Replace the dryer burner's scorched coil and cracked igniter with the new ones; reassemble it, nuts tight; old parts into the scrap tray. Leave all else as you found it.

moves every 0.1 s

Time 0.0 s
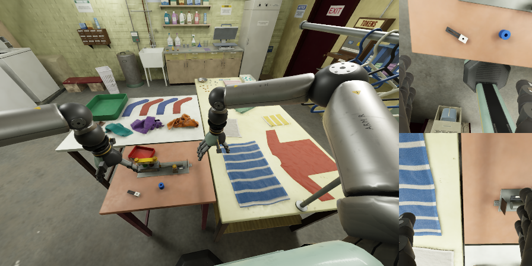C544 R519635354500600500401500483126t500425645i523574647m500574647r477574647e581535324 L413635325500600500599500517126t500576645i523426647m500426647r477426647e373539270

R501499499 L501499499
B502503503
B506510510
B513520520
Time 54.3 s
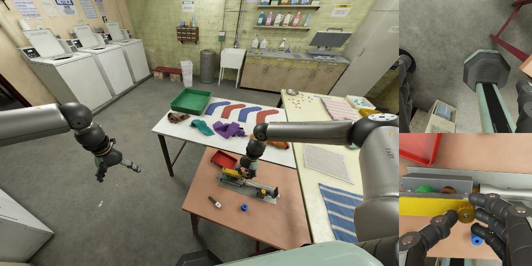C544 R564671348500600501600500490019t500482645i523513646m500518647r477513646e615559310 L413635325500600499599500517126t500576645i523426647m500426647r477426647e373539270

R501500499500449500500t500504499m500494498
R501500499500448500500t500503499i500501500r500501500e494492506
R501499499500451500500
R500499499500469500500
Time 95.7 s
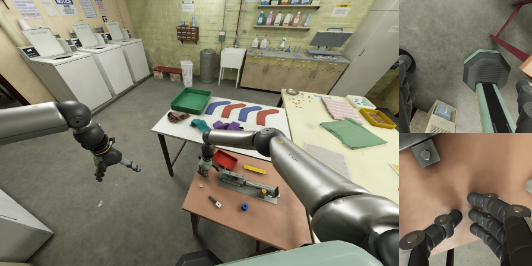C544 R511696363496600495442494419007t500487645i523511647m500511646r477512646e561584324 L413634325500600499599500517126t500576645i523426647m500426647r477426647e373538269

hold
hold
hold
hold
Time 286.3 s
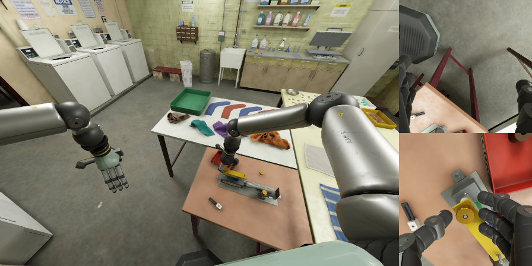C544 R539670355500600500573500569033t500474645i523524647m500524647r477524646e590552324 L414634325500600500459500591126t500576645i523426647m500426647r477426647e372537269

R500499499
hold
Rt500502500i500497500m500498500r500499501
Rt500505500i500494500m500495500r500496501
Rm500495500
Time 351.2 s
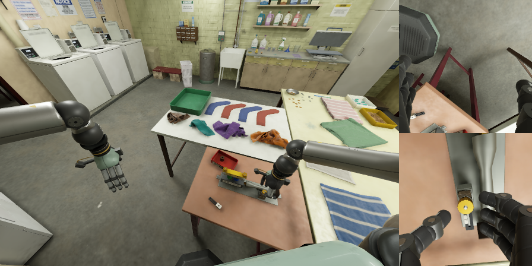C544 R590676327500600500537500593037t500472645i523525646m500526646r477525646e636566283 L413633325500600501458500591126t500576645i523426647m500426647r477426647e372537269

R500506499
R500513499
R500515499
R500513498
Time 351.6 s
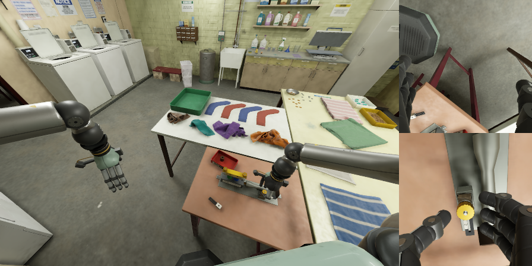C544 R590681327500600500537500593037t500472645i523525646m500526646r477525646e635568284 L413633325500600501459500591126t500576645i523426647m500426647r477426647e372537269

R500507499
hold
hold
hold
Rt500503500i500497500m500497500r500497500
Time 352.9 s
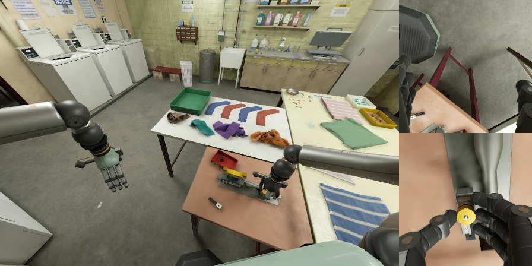C544 R590683327500600500537500593020t500482644i523514645m500519647r477514646e635569285 L413633325500600501459500591126t500576645i523426647m500426647r477426647e372537269

R500499500500467500500t500521491i500492497m500485495r500492497e499497503
R500499501501452500500t500519492m500483495
R500499501501447500500t500517493i500498500
R500498502500446500500t500515494i500500501m500484495r500500501
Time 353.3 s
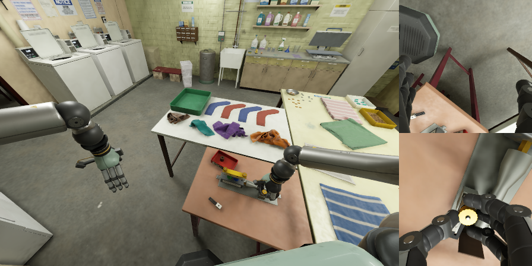C544 R590683327500600500478500598019t500484644i523507643m500521647r477507643e635569285 L413633325500600501458500591126t500576645i523426647m500426647r477426647e372537270

R499499502500446500500t500512495i500502501m500487496r500502501e497495507
R498499501500445500500t500510496i500503501m500488496r500504501
R498498501500446500500t500507497i500504501m500490497r500504501
R498499500500446500500t500506498i500504502m500491498r500504502
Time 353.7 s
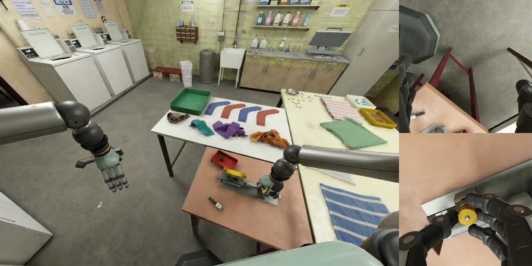C544 R590683327500600500415500553020t500483644i523509644m500520647r477510644e634567286 L413633325500600500459500591126t500576645i523426647m500426647r477426647e372537269

R498499500500445501500i500503501m500489497r500503501
R498499499500445501500t500511496i500499500m500488496r500500501
R498499499500446500500i500499500m500489497r500499500
R498499499501446500500t500511496e497495506
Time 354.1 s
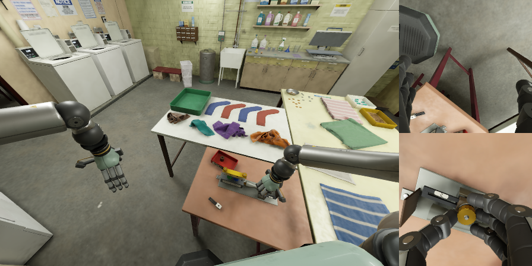C544 R590683327500600500403500475020t500482645i523511645m500519647r477512645e634567286 L413633325500600501459500591126t500576645i523426647m500426647r477426647e372537269

R498499499500446500500t500510496r500500499
R498499498500446500500t500509497i500501500m500490497r500501500
R498499498500446500500t500508497m500491497
R499499498500445500500i500502500
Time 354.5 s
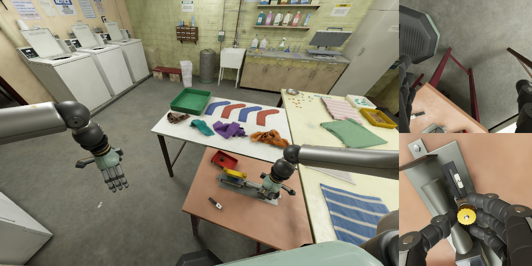C544 R590683327500600500450500413020t500482645i523511645m500519647r477512645e633565287 L413633325500600500459500591126t500576645i523426647m500426647r477426647e372537269

R499499497500446500500i500501500
R499499497500445500500m500490497e498497504
R499499497500446500500t500510497i500499500m500489497
R499499498500447500500t500511496r500499500
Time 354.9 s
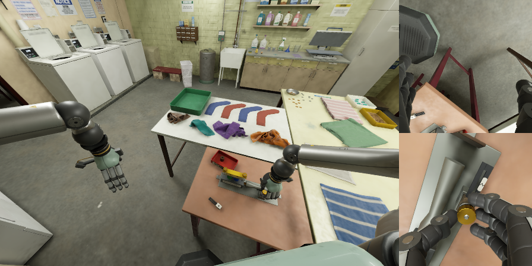C544 R590683327500600500528500404020t500482645i523512645m500519647r477512645e633564288 L413633325500600500459500591126t500576645i523426647m500426647r477426647e372537269

R500500498500447500500
R500500498500445500500m500488496
R500499498500446500500t500509497m500489497
R501499498500446500500t500508497m500490497r500501500
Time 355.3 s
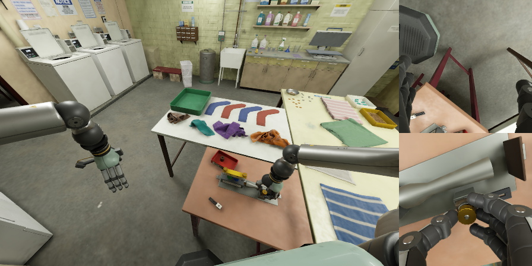C544 R589683327500600500588500453020t500482645i523511645m500520647r477511645e633564289 L413633325500600501459500591126t500576645i523426647m500426647r477426647e372537269

R501499498500446500500i500501500m500491497
R501500498500447500500t500507498
R501500499500448501500m500490497r500501500
R501499499500460501500
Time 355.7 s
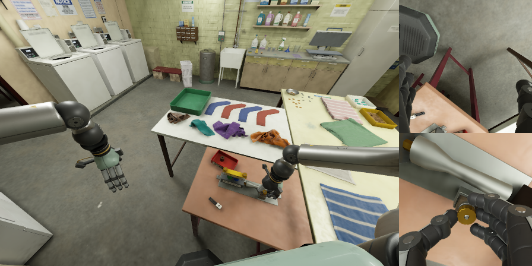C544 R590683327500600500596500529020t500482645i523512645m500519647r477512645e633563289 L413633325500600501458500591126t500576645i523426647m500426647r477426647e372537269

R501499499501479500500t500508497
Rm500490497
R500500499500499500500t500509497
Ri500499500r500499500
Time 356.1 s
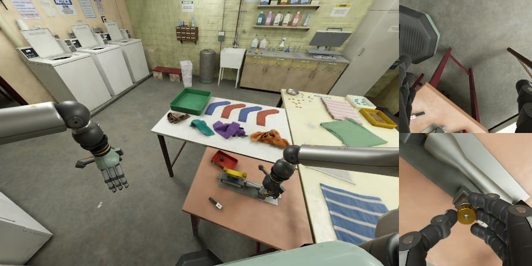C544 R590683327500600500588500547020t500482645i523512645m500519647r477513645e633563289 L413633325500600501459500591126t500576645i523426647m500426647r477426647e372537269

hold
R500499499500501500500t500504499m500495499
Rt500499500i500501500m500499500r500501500
R500500499500502500500m500501500
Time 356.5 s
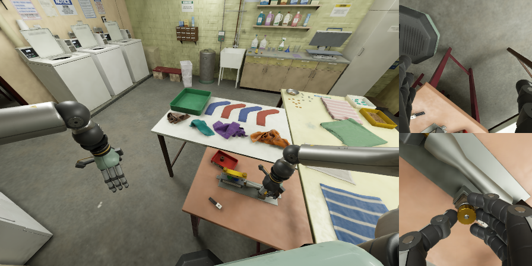C544 R590682327500600500589500546021t500481645i523511645m500520647r477512645e633563289 L413633325500600501458500591126t500576645i523426647m500426647r477426647e372537269

Rt500499500i500502500r500502500
R500499499500513500500t500499500i500502500m500501500r500502500
R500499500500534500500i500502500m500501500r500502500e498500503
R500498500500550500500t500495499i500506500m500505499r500506500
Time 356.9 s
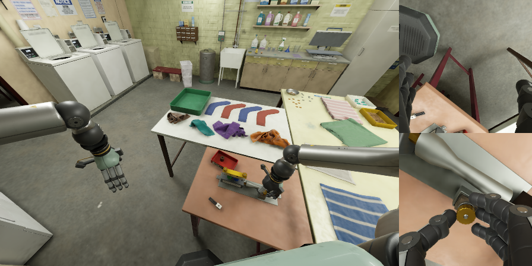C544 R590683327500600500597500523024t500480645i523514645m500521647r477514645e633563289 L413633325500600501459500591126t500576645i523426647m500426647r477426647e372537269

R500498500500554500500t500494500i500509501r500508501
R500499498500556500500i500508501m500503499r500508501
R500499498500555499500t500497500i500506501
R500499499500555499500t500499500m500499500e498501503
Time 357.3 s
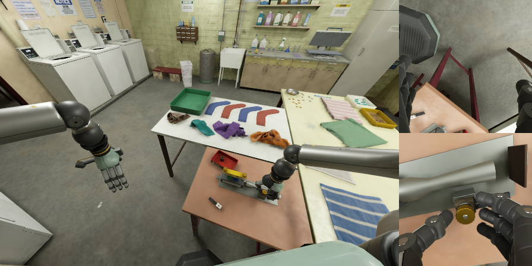C544 R590682327500600500584500446033t500475645i523522646m500525646r477522646e634564287 L413633325500600501459500591126t500576645i523426647m500426647r477426647e372537269

R499499499500555500500
R499499500500554500500
R500499499500555500500
R500499499500555500500r500501501
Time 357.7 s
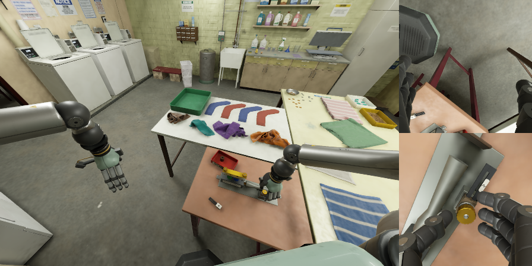C544 R590682327500600500517500401032t500474645i523523646m500524646r477523646e634565287 L413633325500600501458500591126t500576645i523426647m500426647r477426647e372537269

R500499498500555500500
R500499499500556499500r500501500e499501502
R500499499500555499500
R499499500500554500500
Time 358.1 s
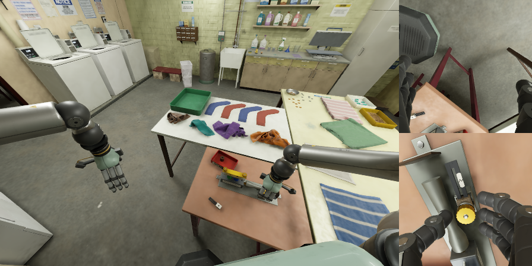C544 R590682327500600500440500420032t500474645i523523646m500524646r477524647e634566286 L413633325500600501459500591126t500576645i523426647m500426647r477426647e372537269

R500500498500555500500
R500499499500556500500
R500499499500556500500e499500502
R500499499500555500500
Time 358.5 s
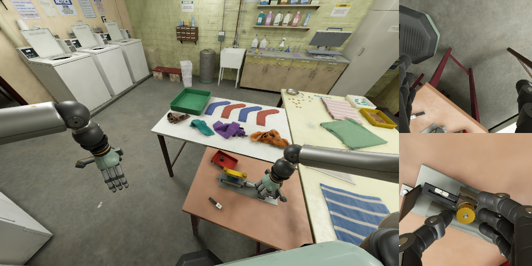C544 R590682327500600500401500490032t500474645i523523646m500524646r477524646e634567285 L413633325500600501459500591126t500576645i523426647m500426647r477426647e372537269

R499499499500555500500
R499499498500554500500
R500499498500554500500
R500499499500555500500
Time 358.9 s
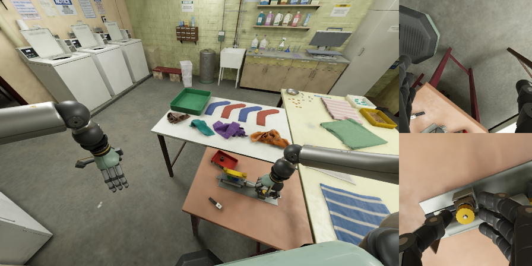C544 R590682327500600500425500566032t500474645i523523646m500524646r477524646e635568285 L413633325500600501459500591126t500576645i523426647m500426647r477426647e372537269

R500499500500554500500e499500502
R499499499500555500500
R499499499500554500500
R499500498500556500500
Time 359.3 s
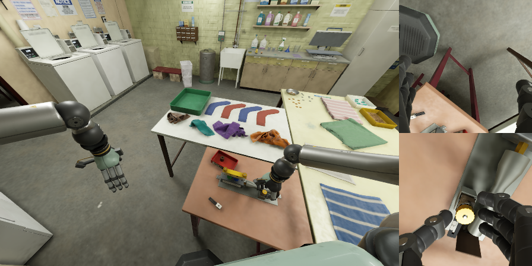C544 R590682327500600500496500600032t500474645i523523646m500524646r477524646e635569284 L413633325500600501458500591126t500576645i523426647m500426647r477426647e372537269

R500499499500555500500
R500499499500542500500
R500499499500521500500
hold
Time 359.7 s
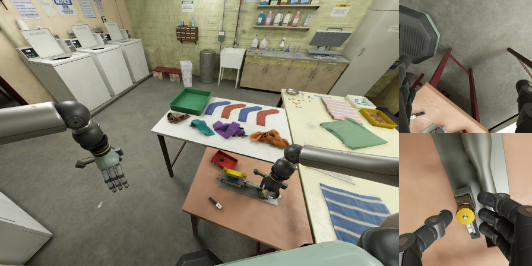C544 R590682327500600500553500585032t500474645i523523646m500524646r477524646e635570284 L413633325500600501459500591126t500576645i523426647m500426647r477426647e372537269

hold
Rt500502499i500499500m500499500r500499500
Rt500506499i500496500m500495500r500496500
Rt500505500
Rt500504500i500496500m500495500r500496500
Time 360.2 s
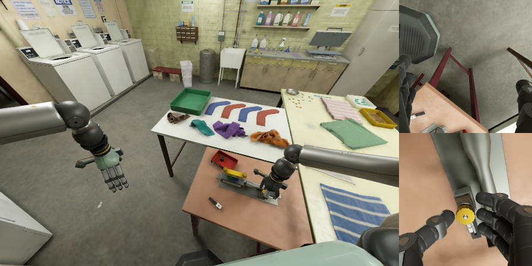C544 R590682327500600500553500585025t500478645i523521646m500521646r477522646e635570284 L413633325500600501458500591126t500576645i523426647m500426647r477426647e372537269

Rt500504500i500496500m500496500r500496500
Rm500497500r500496500
Rt500503499i500499500m500499500r500499500
Rt500507497i500499499m500497498r500498499
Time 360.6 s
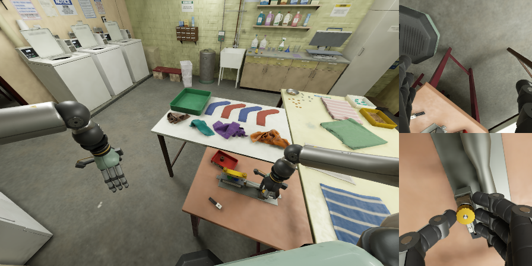C544 R590682327500600500553500585021t500480645i523517646m500519647r477518646e635570284 L413633325500600501459500591126t500576645i523426647m500426647r477426647e372537269

R500499499500497500500t500510497i500497499m500495498r500497499
R500499499500479500500t500509497e498498504
R500499500501459500500t500509497m500493498r500497499
R500499500501449500500i500498499
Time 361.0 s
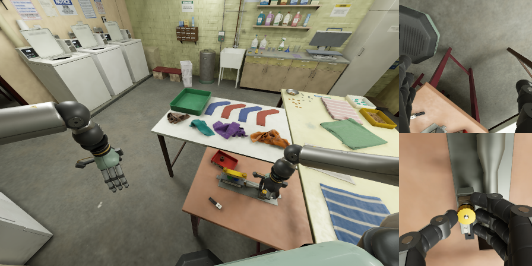C544 R590683327500600500525500597019t500482644i523515645m500519646r477515645e635569284 L413633325500600501458500591126t500576645i523426647m500426647r477426647e372537269

R500499500500448500500
R500499500500449500500i500499500m500492498e498497505
R500499500500448500500
R499499500501449500500
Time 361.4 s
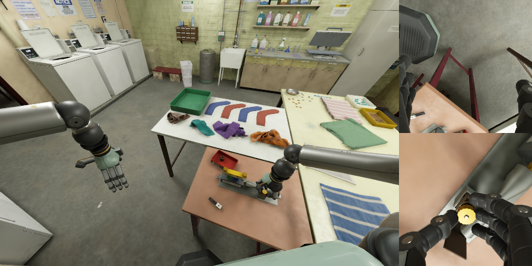C544 R590682327500600500450500587019t500482644i523514645m500519646r477514645e635568285 L413633325500600501458500591126t500576645i523426647m500426647r477426647e372537269

R499499500501449500500i500499500r500499500
R499499500500448500500
R499499500500448500500
R499499500500449500500e498495505
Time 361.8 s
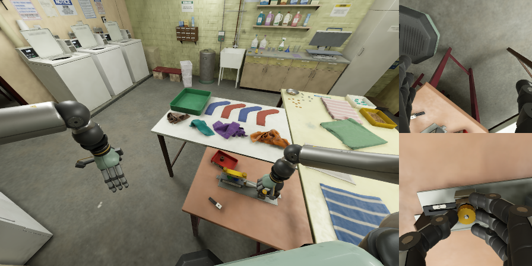C544 R590682327500600500404500528019t500482644i523513645m500519646r477513645e634568285 L413633325500600501459500591126t500576645i523426647m500426647r477426647e372537269

R499499499500448500500
R498499499500449500500
R498499499500449500500
R499499499500448500500
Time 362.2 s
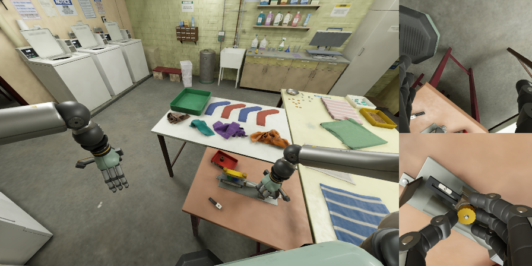C544 R590682327500600500412500453019t500482644i523513645m500519647r477513645e634567286 L413634325500600500459500591126t500576645i523426647m500426647r477426647e372537269

R499499498500449500500
R499499498500448500500
R499499498500448500500e498495505
R499499498500448500500
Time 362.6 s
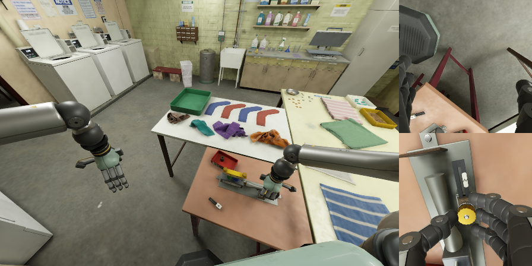C544 R590682327500600500469500405019t500483644i523513645m500519647r477513645e634566286 L413633325500600500459500591126t500576645i523426647m500426647r477426647e372537269

R499499498500448500500
R500499498500449500500m500491497
R500499498500449500500
R500499498501448500500
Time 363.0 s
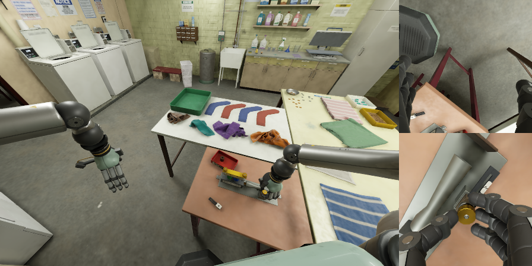C544 R590682327500600500544500410019t500483644i523513645m500519647r477513645e634565287 L413633325500600501459500591126t500576645i523426647m500426647r477426647e372537269

R500499498501449500500e497496505
R500499498500448500500
R500499498500449500500
R501499498500449500500
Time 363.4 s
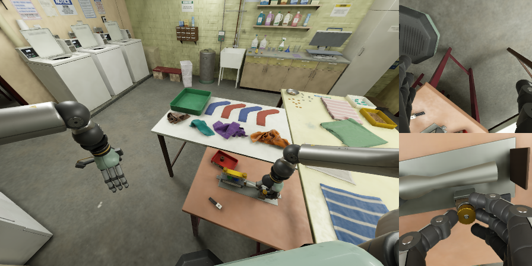C544 R590682327500600500594500467019t500483644i523513645m500519646r477513645e633564288 L413633325500600501459500591126t500576645i523426647m500426647r477426647e372537269

R501499499500449500500
R501499499500448500500
R501499499500452500500e499496503
R501499499500469500500
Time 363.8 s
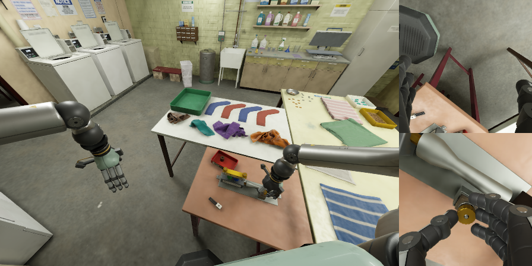C544 R590682327500600500592500540019t500482644i523513645m500519646r477513645e633563289 L413633325500600501458500591126t500576645i523426647m500426647r477426647e372537269

R501499499500489500500
hold
hold
R501499499501502500500t500506498m500493498
